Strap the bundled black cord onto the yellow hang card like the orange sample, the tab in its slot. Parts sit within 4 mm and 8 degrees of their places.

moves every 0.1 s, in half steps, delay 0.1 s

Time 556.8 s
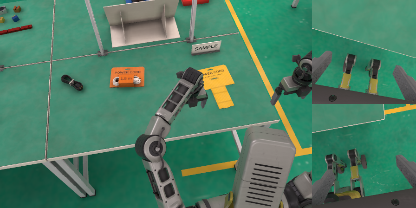C559 R614727386500600500598500521110e654701334 L522753394500600500598500521110e484711334

hold
B501500503
B505500509
B509500519
B514500529
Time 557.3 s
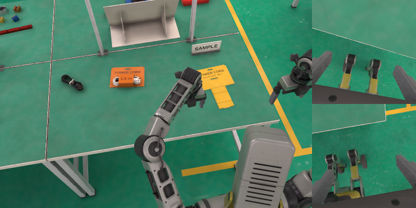C559 R611727389500600500597500524110e652701338 L519753395500600500597500524110e482711334

R498500501 B518501537
L498500501 B522501545
L497500499 B526501553
R498500501 L497500499 B529501560
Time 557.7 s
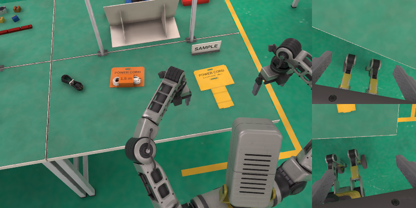C559 R593727404500600500593500537110e641701359 L501753396500600500593500537110e473711331

B531502566
B534503570
R497500499 B536503574
B537502577
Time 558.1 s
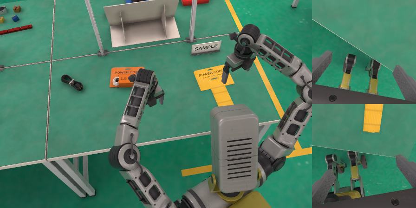C559 R561727421500600500583500556110e618701388 L473753394500600500583500556110e460711324

B538502579
B538503579
B537503578
L499500498 B537503577
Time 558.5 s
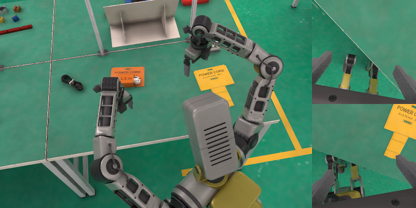C559 R521727432500600500567500575110e585701413 L442753385500600500567500575110e447711314

B536503574
B533502570
B531502565
B528502559
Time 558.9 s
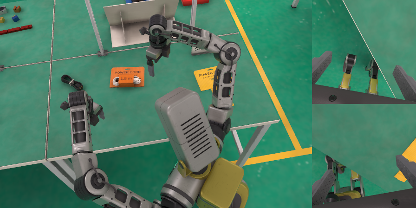C559 R485727434500600500549500587110e550701429 L418753370500600500549500587110e438711301

B525501551
B521500544
R503500501 B517500536
R503500501 L501500502 B513501527
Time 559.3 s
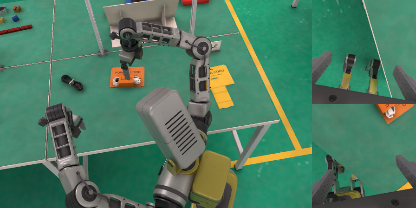C559 R461727430500600500536500593110e527701435 L404753358500600500536500593110e433711293

B509501518
R503500501 L502500504 B504500508
hold
hold
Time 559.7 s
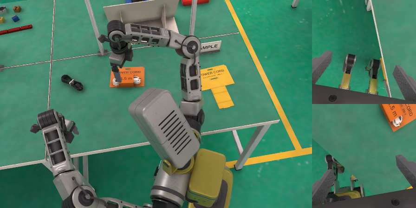C559 R456727429500600500533500594110e522701436 L401753355500600500533500594110e432711291

hold
L499500498
hold
hold
hold
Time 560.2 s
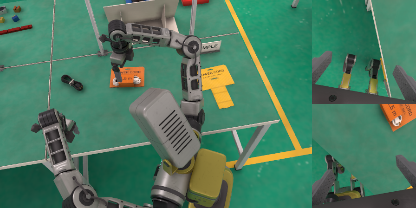C559 R456727429500600500533500594110e522701436 L401753355500600500533500594110e432711291

hold
R501500502497504504500
R501498506494508505500
R503498510491514509500
R502496512489518513500e526506507
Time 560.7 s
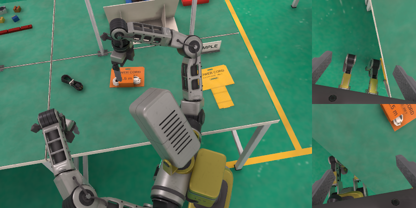C559 R457727430496600496539505592110e524703437 L401753355500600500533500594110e432711291

R501496515485522515500e531506508
R502494517480528517500e537514514
R501494520475534522500e543520518
R500492522470538525500e546526519
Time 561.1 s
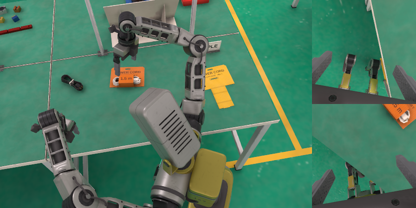C559 R457726434480597484555525580110e532705440 L401753355500600500533500594110e432711291

R500488525464540526500e547532521
R497486529457542525500e549538524
R496484531450544526500e549542524
R494480532444544527500e550552526
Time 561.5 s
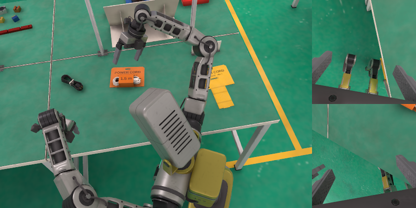C559 R456723440454581465568558545110e543713445 L401753355500600500533500594110e432711291

R493478533435544527500e546560528
R490476537427544525500e541566526
R486474539419540522500e532574526
R481472542411534520500e521578527
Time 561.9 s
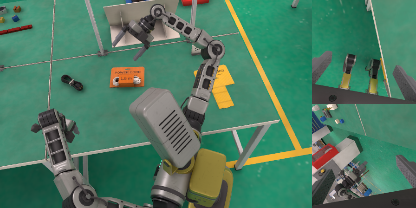C559 R454718448427545449560578483110e552728451 L401753355500600500533500594110e432712291

R478472543405528516500e510584528
R471474544398522513500e499588528
R463476542392514509500e484586526
R453480536390504506500e471586527
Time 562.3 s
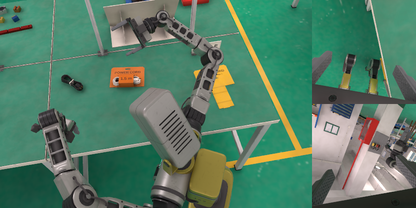C559 R448712458415495447545544422110e552747457 L401753355500600500533500594110e432712291

R442484528388494502500e453580522
R429486519385484497500e440570518 Le498500501
R414490513382476490500e427562516
R397490506379470484500e409550512
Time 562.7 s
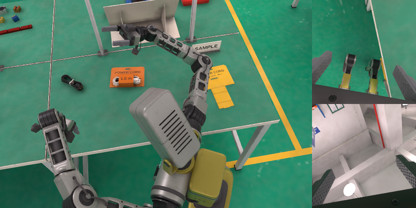C559 R432709462419456462554468422110e539763461 L401753355500600500533500594110e432711291

R381502510373468477500e403536505
R371516516371470470500e402522499
R369538521376474466500e409510494
R372560522380480461500
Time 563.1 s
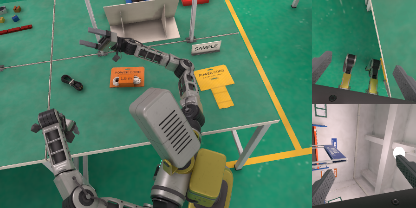C559 R404712465414450490550414498110e517768461 L401753355500600500533500594110e432711291

R378580517385486457500
R387598505391490451500e428488484
R402610490396494448500e436482482
R420616477402500447500e437480479
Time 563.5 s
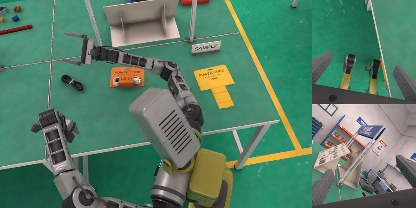C559 R379732465402486511517432572110e500766458 L401753355500600500533500594110e432711291

R437622461410504445500e441480477
R454618447418508443500e444474475
R472610438426512441500e445470472
R490602433435516441500e449468472
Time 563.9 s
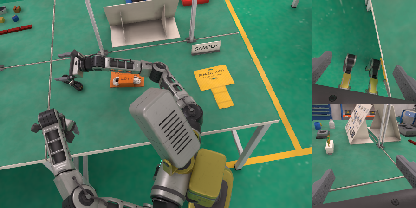C559 R368758453407535509504485599110e488761452 L401753355500600500533500594110e432712291

R508596437446520440500e456466471 Le502498499
R523582449459524443500e463460472
R533564469470526448500e471456475
R537546492481526456500e477460478
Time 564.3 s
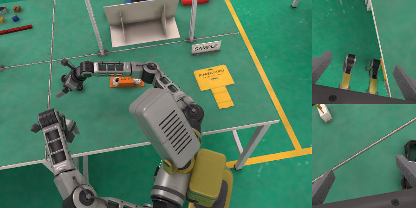C559 R372776442432573506523513596110e480752446 L401753355500600500533500594110e432711291

R537532510490526464500e482466482
R534522523499524471500e488470486
R531514529501522477500e493470488
R527508531502520483500e495474491
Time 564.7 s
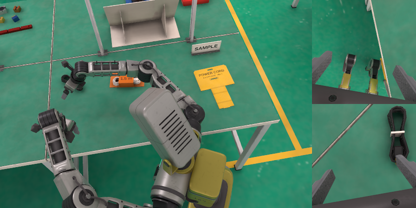C559 R380782446452587514543509590110e477745443 L401753355500600500533500594110e432711291

R525502530504518486500e501476493
R524500528505516488500e499480494
R520498526504514491500e500486496
R516498521503512492500e502488495
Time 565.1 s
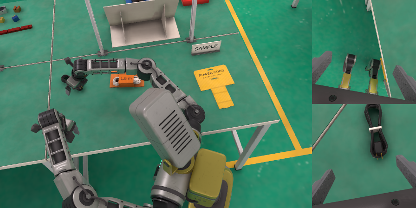C559 R385782452462590522555503584110e477741442 L401753355500600500533500594110e432711291

R512498514502508495500
R507500510501504497500
R504500507
hold
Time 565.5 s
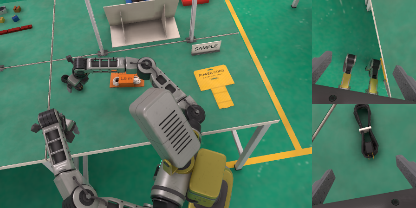C559 R387782455465591524558500581110e477740441 L401753355500600500533500594110e432711291

hold
R491530523508500511477
R482560543515500519469
R480570540513500516500
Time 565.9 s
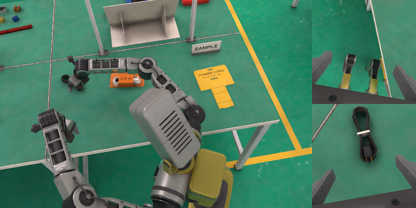C559 R385788460459586529558500581079e479744444 L401753355500600500533500594110e432711291

R483560523508500511495
R486554512505500509500e497522504
R489550510503500505500e493518499
R494530505
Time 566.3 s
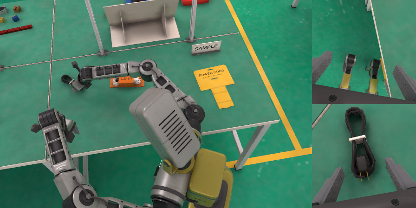C559 R381800463454582533558500581074e479749445 L401753355500600500533500594110e432711291

R496510502
hold
hold
R502500499500500500460 L537510523501494511494
